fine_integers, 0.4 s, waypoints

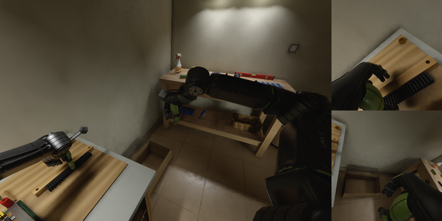R 468 -286 261, -1 0 -100, 100 0 -1, 30, tips 15 24 124, 24 69 125, 6 69 125, -10 40 66, -21 39 59. L 647 170 57, -1 0 -100, -82 -58 0, 62, tips 15 -8 124, 24 -86 126, 6 -85 125, -10 -40 66, -21 -39 59. Base. Camera 102 -46 586, 73 -42 -54, -50 -87 0
46775,-28587,26116,-22189,-22170,77,2995,1495,2413,12416,2377,6893,12505,642,6921,12538,-964,4019,6633,-2131,3877,5923,64738,17047,5673,27886,-14426,-76,6207,1506,-838,12425,2354,-8558,12559,619,-8531,12539,-965,-4009,6561,-2109,-3860,5912,0,0,0

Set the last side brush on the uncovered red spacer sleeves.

46708,-28552,26163,-22195,-22177,74,3006,1549,2458,12406,2375,6899,12503,640,6928,12535,-965,4023,6646,-2112,3874,5920,64859,17200,2868,27850,-14481,-3,6282,1521,-796,12416,2348,-8518,12534,615,-8600,12525,-973,-4005,6554,-2075,-3870,5875,6,-11,2
